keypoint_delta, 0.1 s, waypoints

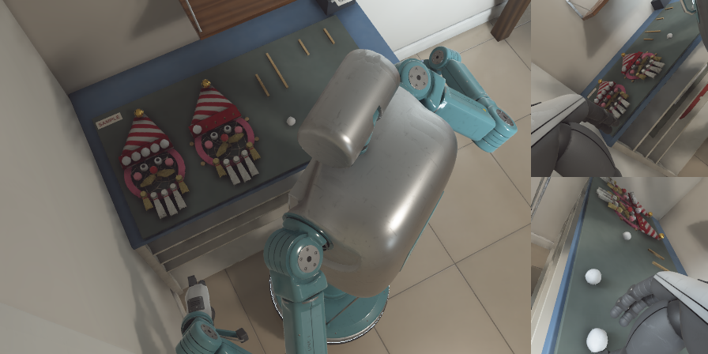R 380 1496 906, 0 100 0, -100 0 6, 42, tips 15 18 124, 24 75 125, 6 75 125. L -168 1272 214, 0 100 0, 29 0 -96, 96, tips 15 12 123, 21 -106 124, 4 -106 125. Base. Camera 1553, -2 92 39, 100 2 0

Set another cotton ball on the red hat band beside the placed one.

R499525499495500499504500499t499501500i500500500m500499500 L500500500499501500499501499 B500500500
